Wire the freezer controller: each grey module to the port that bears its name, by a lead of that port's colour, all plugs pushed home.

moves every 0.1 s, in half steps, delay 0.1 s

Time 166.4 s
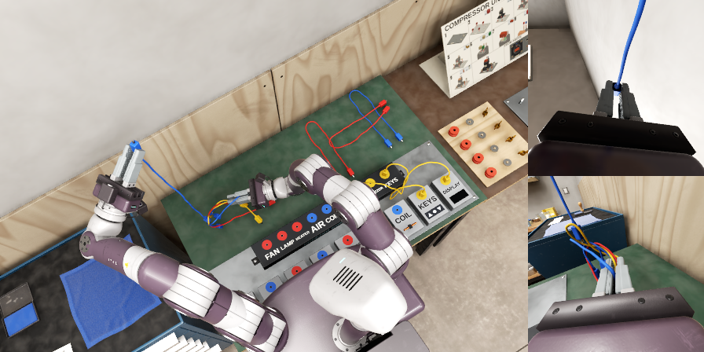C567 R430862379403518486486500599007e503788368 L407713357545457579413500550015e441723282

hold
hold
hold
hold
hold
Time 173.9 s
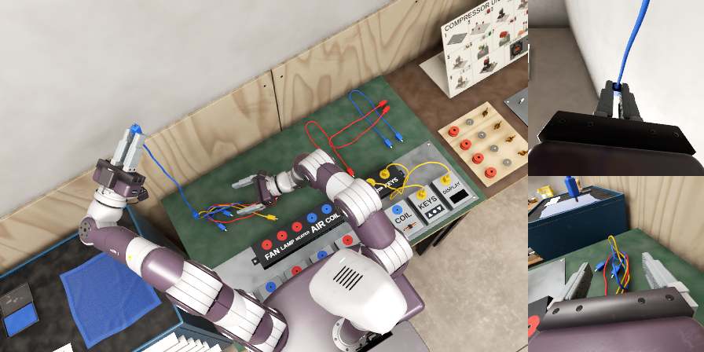C567 R435866381407531481479500598094e506786371 L410706363545457579413500550015e442722283

R493416479498490505500 L504506498
R477422465 L504512498
R464424454 L504516498
R458428448 L503518496
R457428446 L503518496
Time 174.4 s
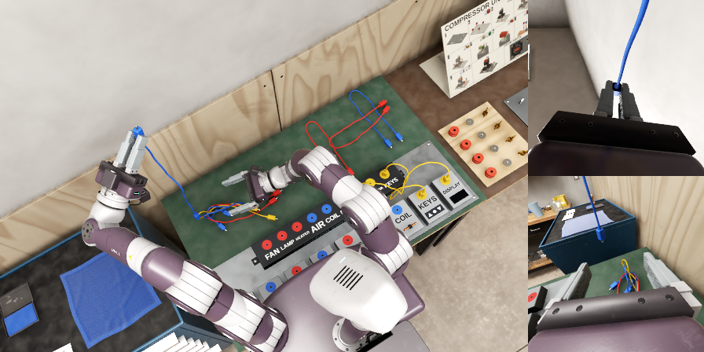C567 R429844372407528476475500597094e506767362 L410710363545457578413500550015e442722283

R462432450 L504516498
R472448461 L504512500
R482466475 L504508500
R493482488
hold
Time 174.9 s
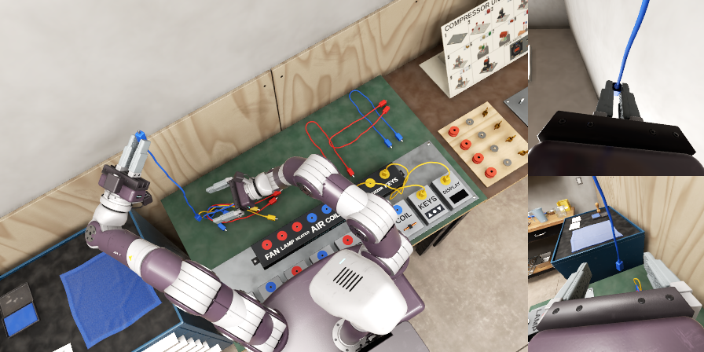C567 R422833364407528476474500597094e504758355 L410713363545457579413500550015e441723284

L504498500
hold
hold
R485504497
R467512493
R446522488
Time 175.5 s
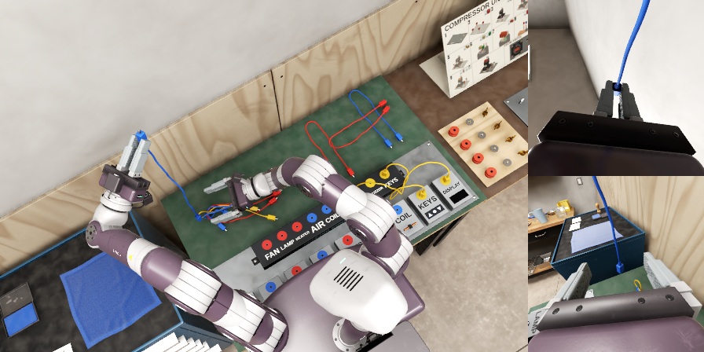C567 R419833364407528475474500597094e504759354 L410713363545457579413500550015e441723284

R437528484500500500460
R446526484500500500460
R464516488500500500460
R486504494501500502488
hold
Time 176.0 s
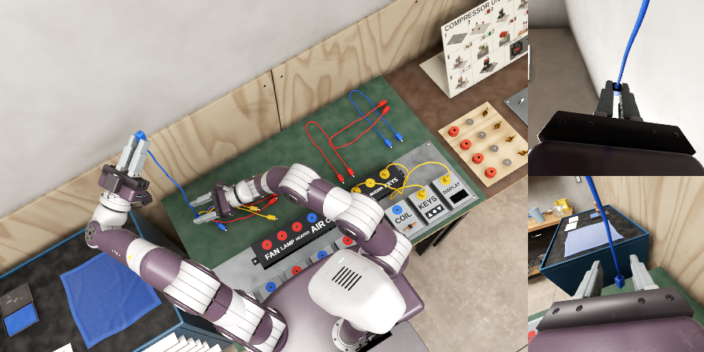C567 R406839360407528475474500596046e495767353 L409713363545457579413500550015e441723284

R504498500
hold
hold
hold
R503508496504488491490
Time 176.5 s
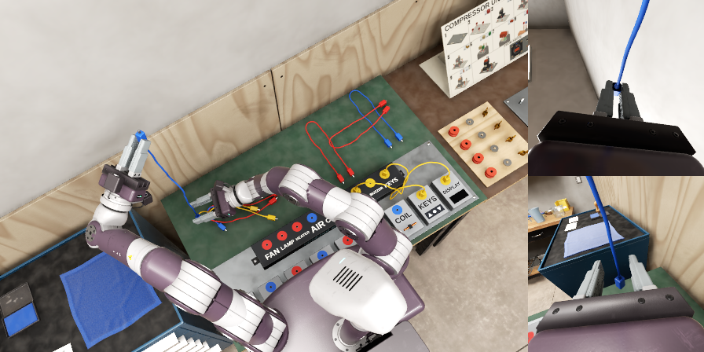C567 R406839360407528475474499596046e494768353 L410713363545457579413500550015e441723284

R503520496509472479500
R504534498516458466500
R506540499520450462500
R508534502519458467500
R510522501513472477500
